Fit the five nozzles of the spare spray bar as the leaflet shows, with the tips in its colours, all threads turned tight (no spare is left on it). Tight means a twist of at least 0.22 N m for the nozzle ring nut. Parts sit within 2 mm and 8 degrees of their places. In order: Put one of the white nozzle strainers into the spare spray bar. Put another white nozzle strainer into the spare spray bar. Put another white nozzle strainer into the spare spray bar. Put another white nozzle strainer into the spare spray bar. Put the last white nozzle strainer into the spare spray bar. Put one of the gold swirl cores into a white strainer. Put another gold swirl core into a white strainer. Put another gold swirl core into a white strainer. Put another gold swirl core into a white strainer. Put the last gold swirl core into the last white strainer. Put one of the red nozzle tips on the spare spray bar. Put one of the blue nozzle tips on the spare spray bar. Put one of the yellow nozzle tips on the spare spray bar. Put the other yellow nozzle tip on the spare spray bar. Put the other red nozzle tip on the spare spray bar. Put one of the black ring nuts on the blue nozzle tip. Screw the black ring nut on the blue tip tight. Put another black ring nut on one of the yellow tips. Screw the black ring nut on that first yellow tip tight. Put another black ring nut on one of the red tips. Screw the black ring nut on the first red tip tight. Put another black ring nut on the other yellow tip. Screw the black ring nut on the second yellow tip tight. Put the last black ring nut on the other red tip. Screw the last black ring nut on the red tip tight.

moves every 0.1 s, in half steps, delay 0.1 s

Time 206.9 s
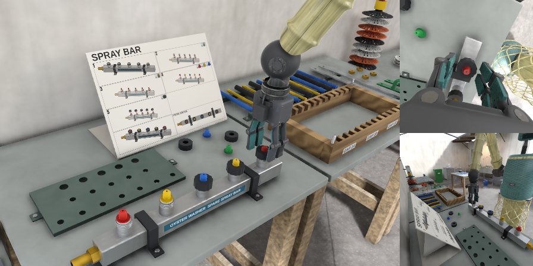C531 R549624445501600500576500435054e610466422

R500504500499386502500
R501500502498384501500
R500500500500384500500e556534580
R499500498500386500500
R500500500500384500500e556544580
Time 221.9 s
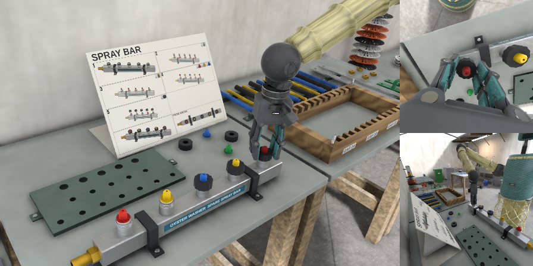C531 R549625445500600500400500508041e649509479

R500500500500606500500
R500500500499606498500e483464476
R500500500501608498500e480462474
R500500500501608498500
R500500500499608498500e476454465
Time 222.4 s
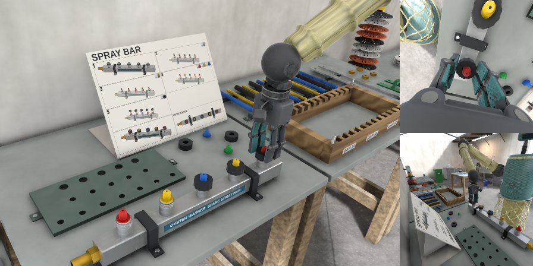C531 R549626445499600500453500588041e644499472

R500500500499610498500e473454464
R500500500499612498500e470454459
R500498500499614498500
R500498500499616498500e460448445
R500498500499618498500e457448442
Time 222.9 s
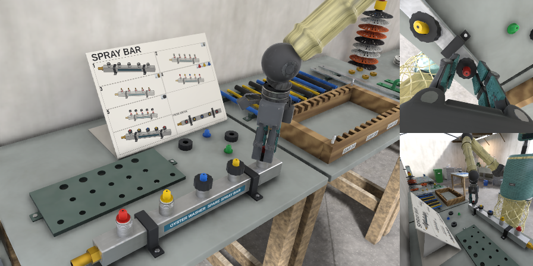C531 R549626445500600500563500577041e636485459

R500498500499620498500e452448434
R500498500501620498500e448450427
R500498500501620498500
R500498500501616498500e442456419
R500498500501602498500
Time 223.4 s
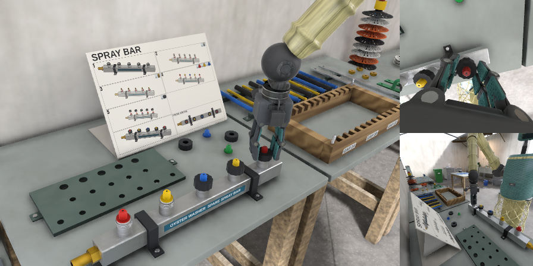C531 R549626445499600499599501489041e622473441

R500498500501582498500
R500498500502546499500e476488467
hold
hold
R500498500500506500514
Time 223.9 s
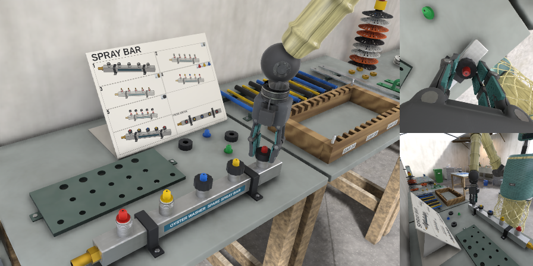C531 R549626445500600500589500454040e617469433

hold
hold
hold
R499500498500500500500
R499488498
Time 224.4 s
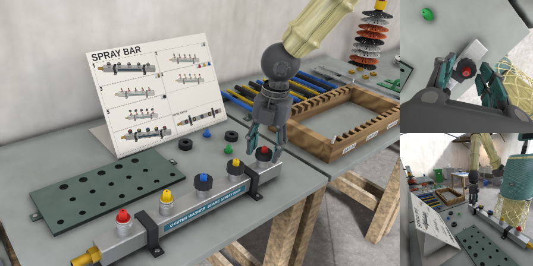C531 R549626445500600500588500453054e617469433

R500470500
R500458506500494500500
R496458514500486500504
R487474537500470500500
R480490564500452500500e536536569
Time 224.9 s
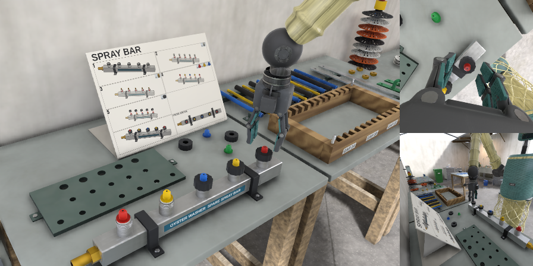C531 R548617449500600500593500464058e625468435

R476510584499434498500e535562596
R473524597500418500500
R472532599500406500500
R471536597500402500500e524596599
R470542594501402502500e520600592
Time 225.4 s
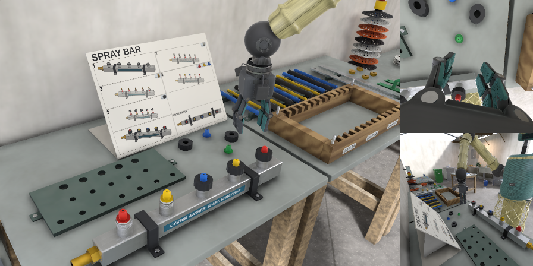C531 R541622474501600500592499540058e633489462

R473548595501406502500e511596578
R477550588501416502500e503588562
R477548575501430502500e496578547
R482540553501454502500e492556529
R488528532502478501500e490532515
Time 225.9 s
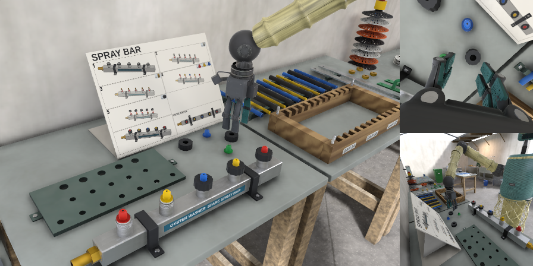C531 R535635496500600499545501589058e634512478

R493516512502492501500
R496504501
hold
hold
hold
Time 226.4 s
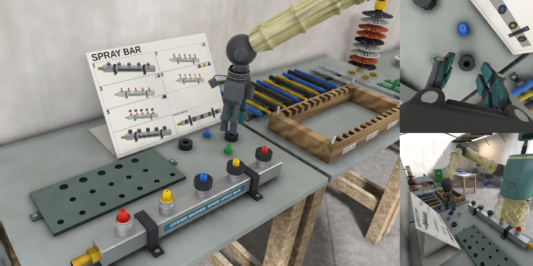C531 R534637498500600500542500591058e633514478

R499500498
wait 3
R500502500
R500516500
R502530499
R502536499
R500534500
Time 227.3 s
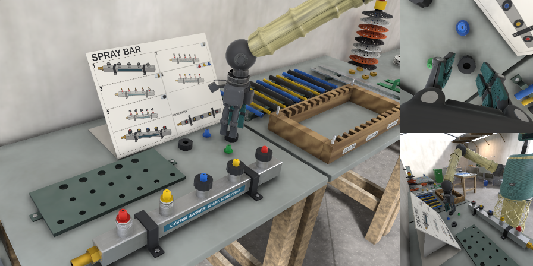C531 R534643498500600500542500591058e631516479

R499524498
R499514498500500500470
hold
hold
hold
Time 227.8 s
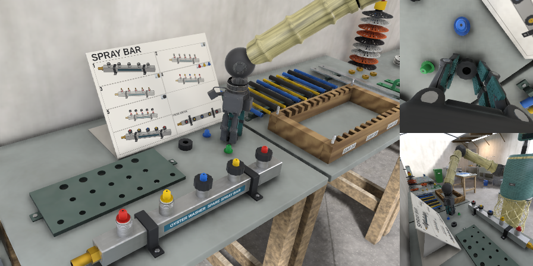C531 R534646498500600500542500591040e629517479

R499498498
R498486494500498500500e506498500
R496472487500492500500e510490497
R488462466500472500500e507486496
R479458441500448500500e504484493
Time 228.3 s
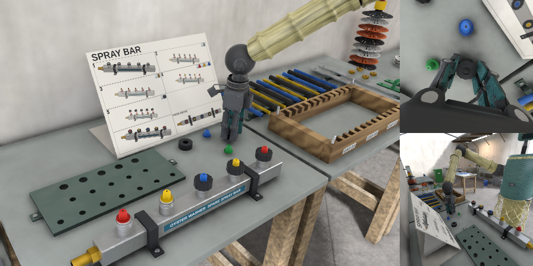C531 R533641495500600500533500594039e631515479

R473454425500428500500e500486492
R467454414500414500500e496492495
R467458412500404500500e493496498
R469462411498400501500e491500498
R470464415498398499500e487504499
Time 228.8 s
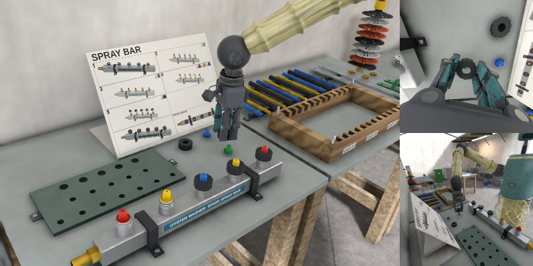C531 R525630472500600500453500588039e629513477

R470466417498398501500e483508499
R470468417498398501500e481508499
R471470419498398501500e477510498
R469472419498396501500e472510497
R469474419500398500500e470512496
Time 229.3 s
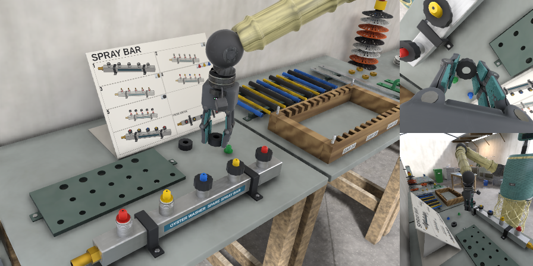C531 R517621450500600500401500512039e623515477

R470474417500398500500e465510493
R469478413498398501500e460510490
R469480411498396501500e455512488
R466480408498398501500e450512485
R465484406498402501500e443516483
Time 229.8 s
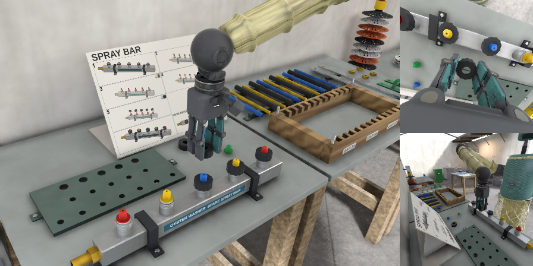C531 R508615426500600500434500425039e611517473

R465490406498408501500e440516479
R469498411500422500500e442516479
R472502423500438500500e446516478
R480506443498462501500
R488508464498482501500
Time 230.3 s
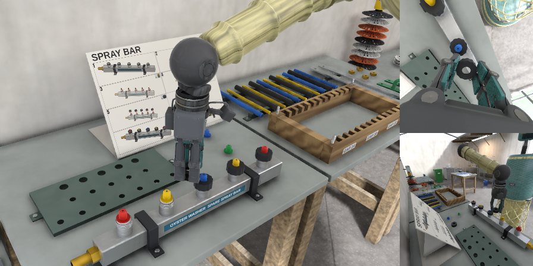C531 R501615405501600500493500400039e597521467

R496502485
R499500496
hold
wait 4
R501500502
hold
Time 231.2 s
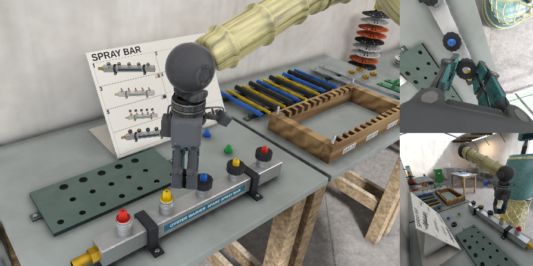C531 R500615403500600500495500400039e595521467

hold
R499500498
hold
hold
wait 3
R485500490
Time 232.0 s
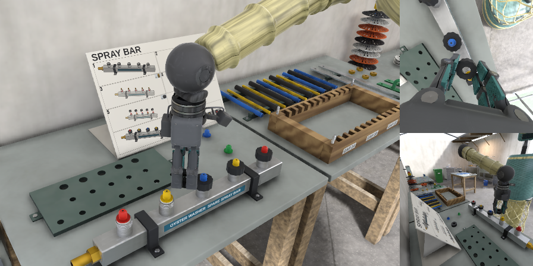C531 R500615403500600500495500400039e595521467

R467502480
R461504478
R465506481e468510484
R477506486
R488510493
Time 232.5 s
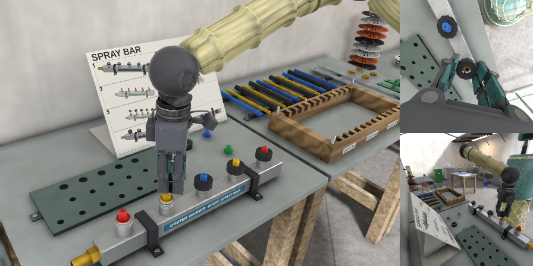C531 R492617398501600500495500400039e587523462

R495512497
R499516498
R499520498
R500522500500502500500
R500520500500518500500e496506499
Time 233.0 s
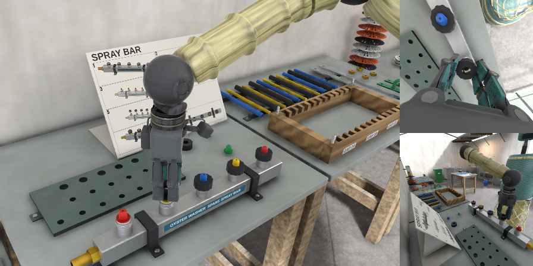C531 R491621398500600500495500400039e585525462

R500518500500536500500e495500497
R500516500500542500500e496494495
R500514500500540500500e496494493
R501508498502540499500e498492494
R501506498500548500500
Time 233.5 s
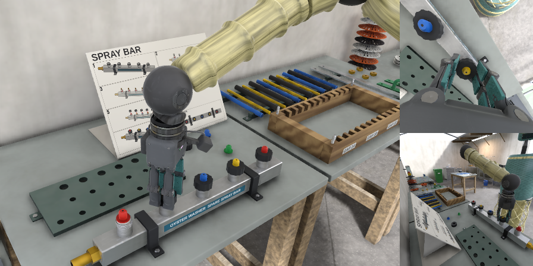C531 R491625398500600500464500407039e584523460

R502506499500572500500
R502506499502596499500e495466476
R502506499502606499500
R502506499500608500500e494460471
R502506499500608500500
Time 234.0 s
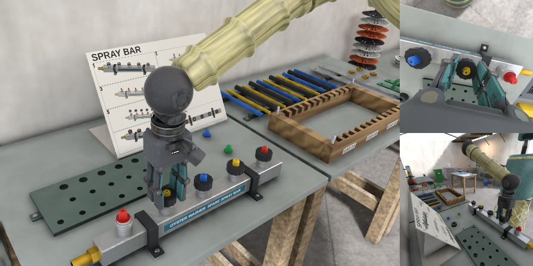C531 R491625398499600500408499461039e583514454

R504506499501610498500e492458463
R504506499499610498500
R504506499500612500500e491454455
R504506499501614498500
R504506499501614498500e488452443
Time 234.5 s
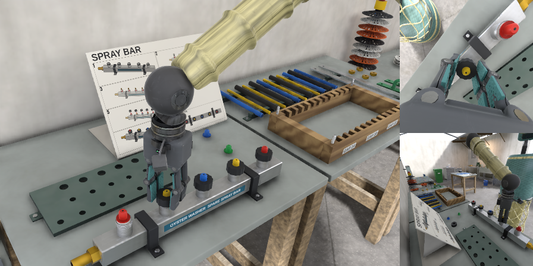C531 R491625398499600500419500559039e582501442

R504506499499616498500
R506506498499618498500
R505504496499620498500e483452424
R505504496499620498500
R505502496499620498500e483460418
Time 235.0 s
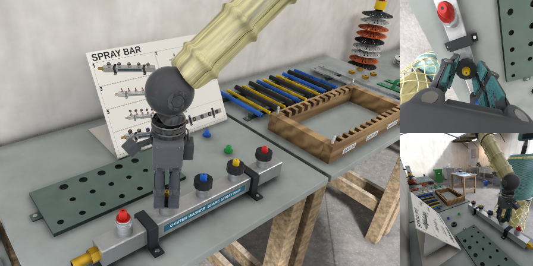C531 R491625398499600500527500596039e578488423

R505500496499620498500
R505498496499620498500
R505496496499618498500e483474411
R503496495499618498500
R503494495499608498500
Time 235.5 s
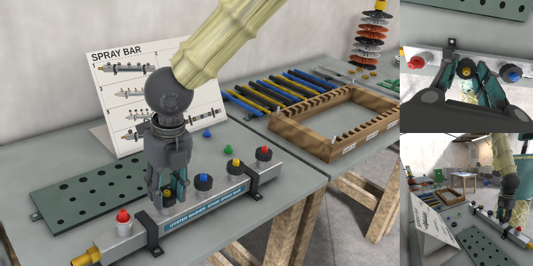C531 R491625398499600500595500530039e574480399

R503492495499598498500e489488432
R503492495500594500500e496492464
R503492497500592500500e502496491
R503492497498584499500e502498501
R503492497500554500500e501496498
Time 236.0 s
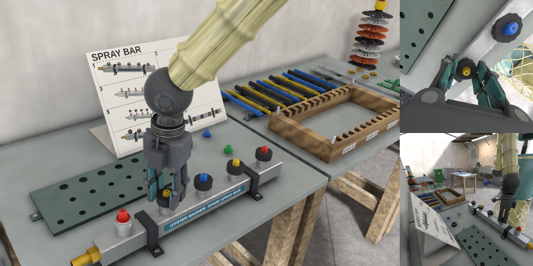C531 R491625398500600500582500443039e572479390

R503492495500520500500e502496499
Re504498501
hold
R503492495499500498514
hold
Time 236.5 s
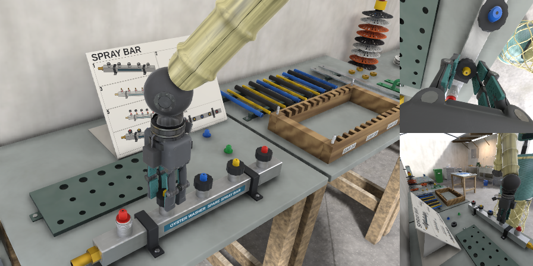C531 R491625398500600501572501431039e572479390

hold
hold
R500502500498490501500
R499504502498450501500
R501506504500408500500
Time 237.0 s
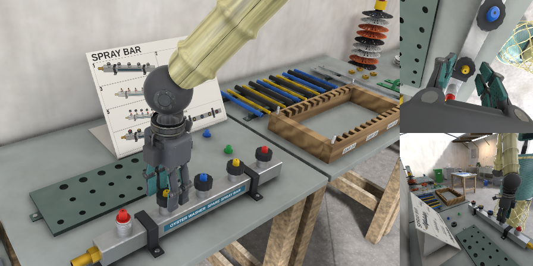C531 R491624398500600500577500436053e573479394

R501504504500388500500e515518589
R500502500500384500500
R500500500498386501500e517528591
R499500498498386501500e518534593
R500500500500386500500
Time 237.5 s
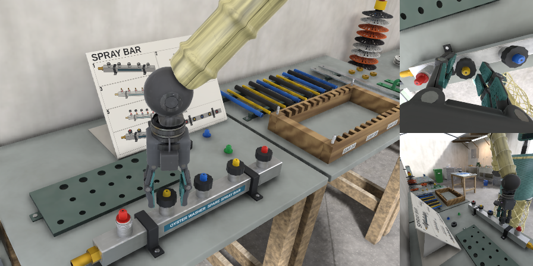C531 R491625398500600500594500535053e577486418

R500500500500384500500e515542583
R499500498500384500500
R500500500498386501500e513548575
R502500499498384501500e512552573
R500500500500384500500
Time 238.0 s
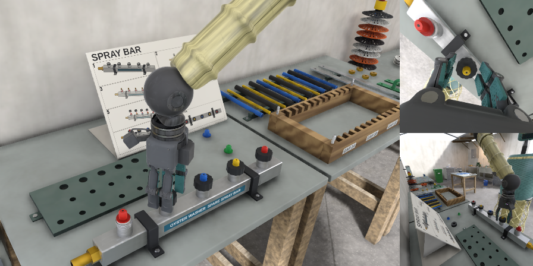C531 R491625398500600500512500599053e581498438

R500502500500388500500e509552556
R499500498500390500500
R500500500500390500500e507550548
R501500498500390500500
R501502498498390501500e507548540
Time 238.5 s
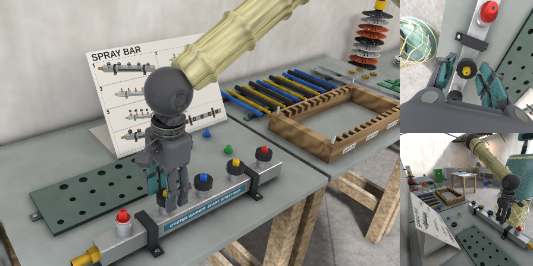C531 R491625398500600500420500559053e583511451

R499500498498390501500e506548536
R500500500500392500500e505544532
R500500500500394500500
R499500498500394500500e502538522
R499500498500394500500
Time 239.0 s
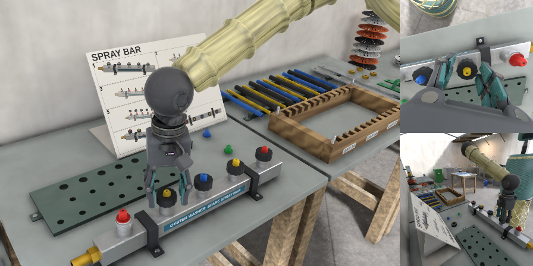C531 R491625398500600500407500463053e584522460

R502500499500396500500e504538522
R500498500500396500500
R500502500500406500474e502532516
R499500498500442500500
hold
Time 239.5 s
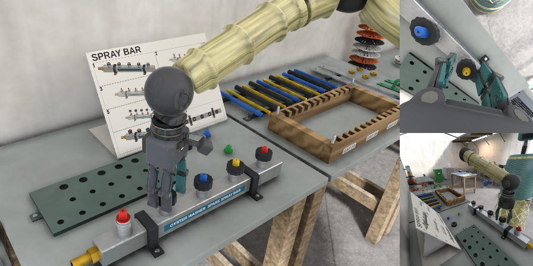C531 R491625398500600500473500404047e585531464

R500498500500498500500
R500498500500510500500
R500498500500548500500
R500498500500586500500e499474488
R500498500500602500500
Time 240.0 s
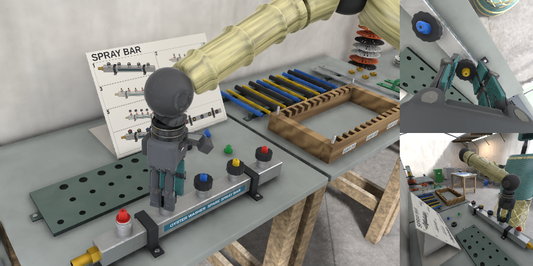C531 R491625398500600500454500411040e585528462

R500498500500604500500e497466482
R501498502502606499500e497466480
R501498502502608499500
R502498501502610499500e496458472
R502498501502610499500
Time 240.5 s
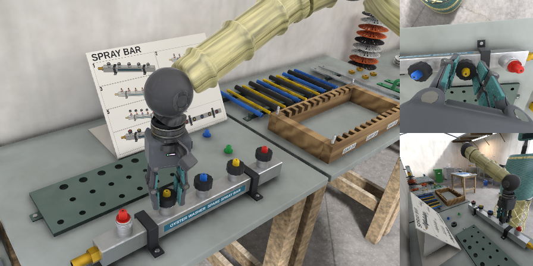C531 R491625398500600500401500489040e584518457

R502498501499612498500e495456468
R504498501501612498500e495456466
R504498501501610498500
R504498501501610498500e494452456
R504498501501614498500
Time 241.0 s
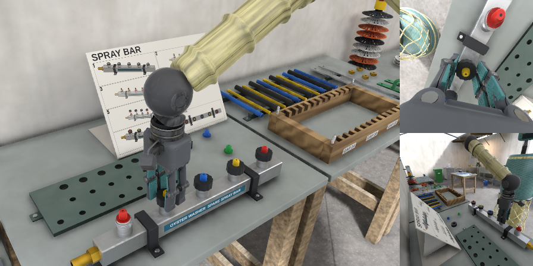C531 R490625398499600500439500579040e582506447

R506498500499616498500e493448446
R506498500499616498500e490450443
R506498500501618498500
R506498498501620498500e488450429
R506498498499620498500
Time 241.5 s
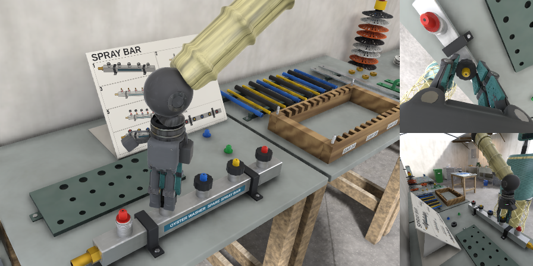C531 R490625398499600500541500591040e579493430

R506498498499620498500
R505498496501622498500e484458413
R505498496501622498500
R503496497499620498500
R503496497501620498500e482472405
